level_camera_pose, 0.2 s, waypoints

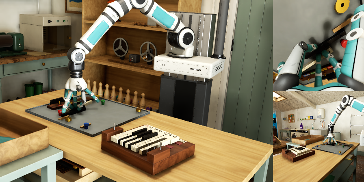R -266 519 1550, 0 100 0, -80 0 60, 21, tips 0 -19 147, 113 -36 129, 11 15 147, -11 14 147, -113 -36 129. Base. Camera 1358, 1 26 96, 100 -5 0
R434630637500600500420500560021t500500500i500500500m500500500r500500500l500500500 B500500500

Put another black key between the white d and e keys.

R434630637500600500420500560013t500505500m497495500r503496500l501500500
